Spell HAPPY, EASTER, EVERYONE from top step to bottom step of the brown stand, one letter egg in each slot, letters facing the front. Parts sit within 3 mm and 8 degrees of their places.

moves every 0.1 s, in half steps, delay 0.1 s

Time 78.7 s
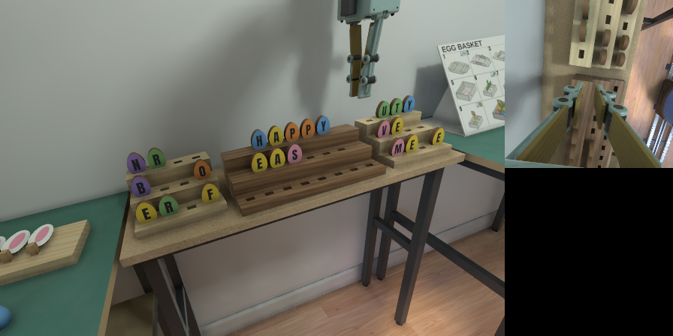C526 R569534424499600499532500405021e575397319

R601504553
R595506552
R586510547
R568516538
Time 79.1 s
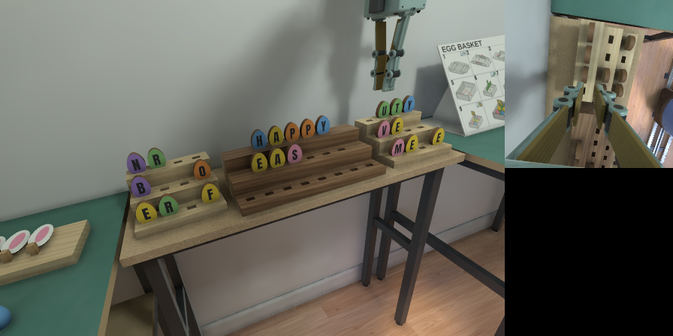C526 R590535435499600499532499405021e586407326

R554520527502502497500
R531518518
R515516509
hold
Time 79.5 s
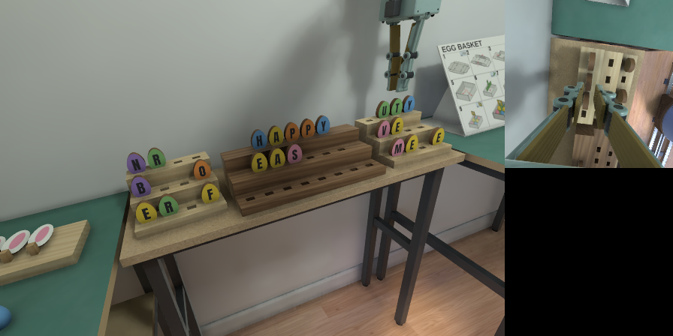C526 R601538441499600499531499405021e592416330

R500504500
hold
hold
R500508500
